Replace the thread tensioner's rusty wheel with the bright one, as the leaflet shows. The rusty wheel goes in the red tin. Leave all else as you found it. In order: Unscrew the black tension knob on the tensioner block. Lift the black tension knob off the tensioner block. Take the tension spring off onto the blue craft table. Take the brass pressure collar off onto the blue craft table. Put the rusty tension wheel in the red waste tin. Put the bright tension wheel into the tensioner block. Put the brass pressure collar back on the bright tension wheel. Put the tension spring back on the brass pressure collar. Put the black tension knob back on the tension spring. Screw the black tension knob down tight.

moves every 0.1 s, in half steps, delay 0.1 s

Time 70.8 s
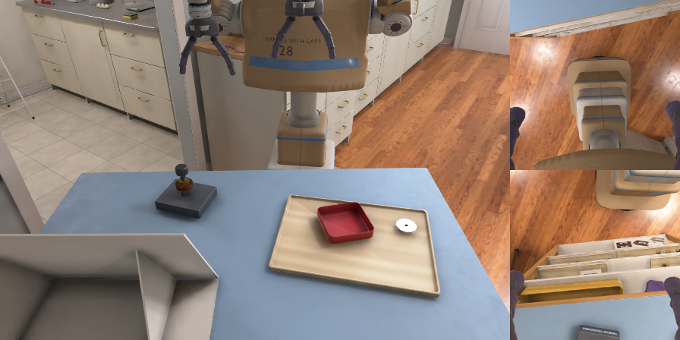C535 R462598519500600500598500481126t500426646i500574647e432521566 L528583500500600500402500519126t500575646i500426647e577518538

R503498502 L503498502
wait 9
B502498500
B509492502
B518483504
B526475505
R494500499 B533469506
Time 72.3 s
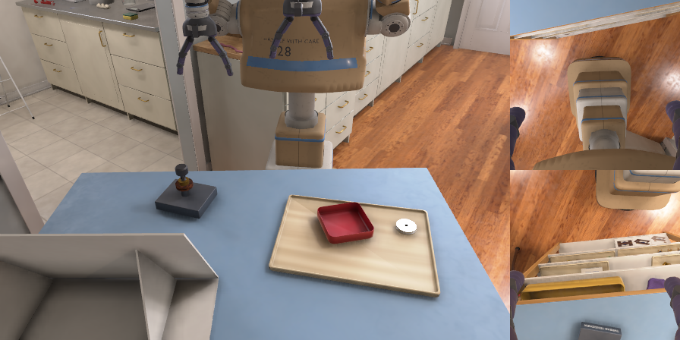C535 R457597514500600500598500482126t500426646i500574647e425521559 L524583496500600500402500518126t500575646i500426647e569518532

B538464507
B542460508
B543459509
B543460509
B538464507
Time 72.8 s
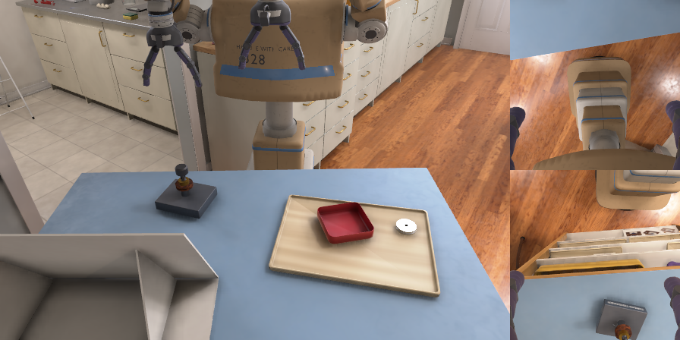C535 R435598495500600500599500485126t500426646i500574647e402521539 L502583478500600500401500515126t500575646i500426647e548518516

B534468506
B527474505
B520481504
B510491502
hold
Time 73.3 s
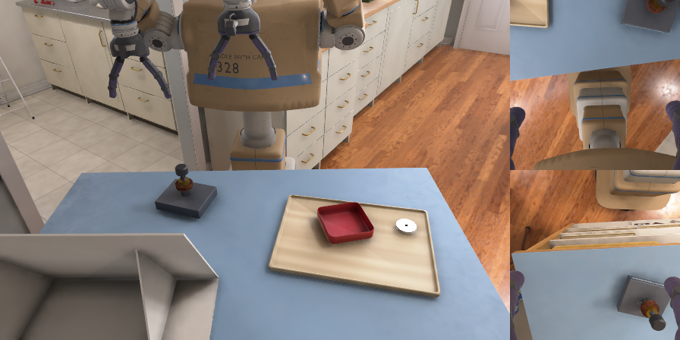C535 R421598481500600500599500487126t500426646i500574647e389521527 L488583466500600500401500513126t500575646i500426647e536518506

hold
hold
hold
hold
hold
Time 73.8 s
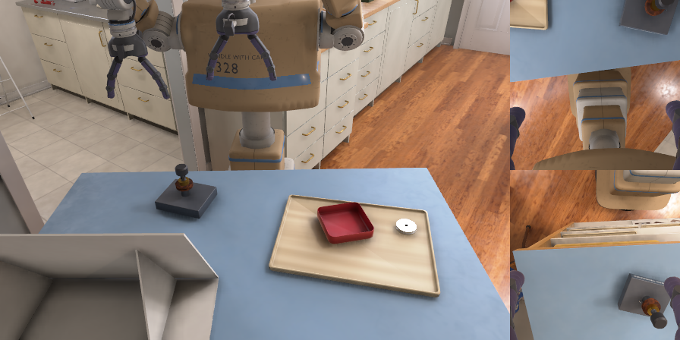C535 R421598481500600500599500487126t500426646i500574647e388521527 L488583466500600500401500513126t500575646i500426647e535518506

hold
hold
hold
hold
R514504485500516500500t500506500i500493500 L517506484495502501500
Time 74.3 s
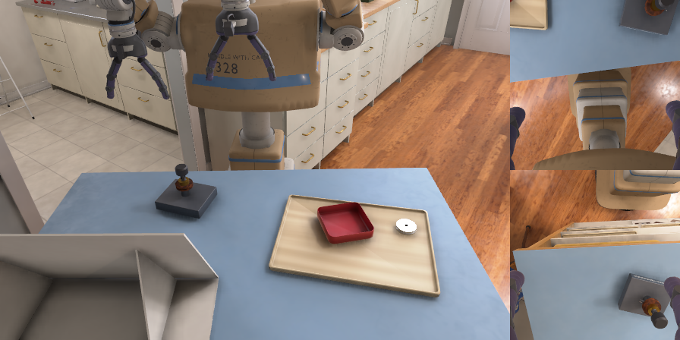C535 R421598481500600500599500487126t500426646i500574647e388521527 L488583466500600500401500513126t500575646i500426647e535518506

R527510467500534500500t500512500i500488500 L533512461492504502500
R540518449500550500500t500511500i500489500 L552520438486504503500
R546522439500560500500t500509499i500490499 L562526425482506503500
R549524434499566502500t500507500i500489500 L565528420482508503500
R550524432497570501500t500506500i500489500 L566528418482508503500e552514457
